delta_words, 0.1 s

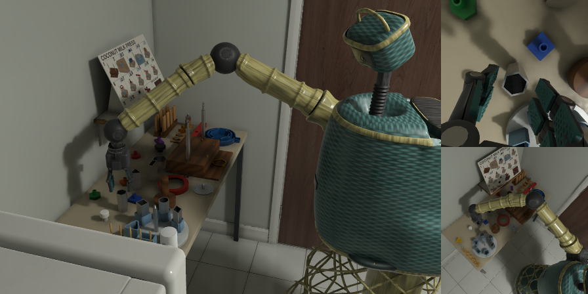R -365 888 1378, 0 100 0, 100 0 6, 55. Camera 1005, 1 46 89, 100 -2 0

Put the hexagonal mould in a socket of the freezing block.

R right 2 down 22 near 1
